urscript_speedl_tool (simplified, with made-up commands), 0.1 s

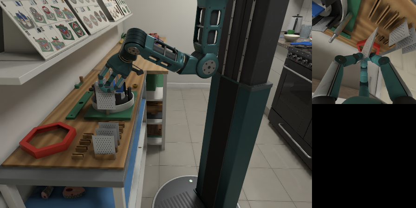R -196 317 726, -59 81 0, -4 -3 -100, 0, tips 0 -12 152, 6 3 152, -6 3 151. Base. Camera 527, 0 47 88, 100 0 0

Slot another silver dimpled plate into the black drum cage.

speedl(in_tool([-0.152, -0.145, -0.104, -0.05, -0.03, 0.06]), a=5)
rq_move(225)
set_thumb([0.000, 0.000, 0.000])
set_index([0.000, 0.000, 0.000])
set_middle([0.000, 0.000, 0.000])
set_base([0.000, 0.000, 0.00])
